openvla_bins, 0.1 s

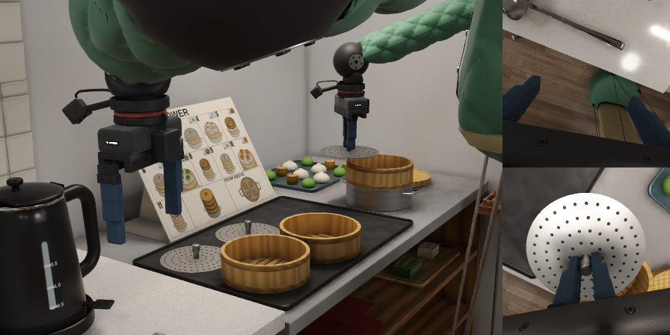R 247 -60 1699, 1 97 25, -20 -24 95, 15. L -130 63 835, 2 97 24, 45 -22 86, 110. Base. Camera 529, -1 -97 -25

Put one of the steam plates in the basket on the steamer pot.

145 129 135 128 128 128 0 128 128 128 128 128 128 255 128 128 128
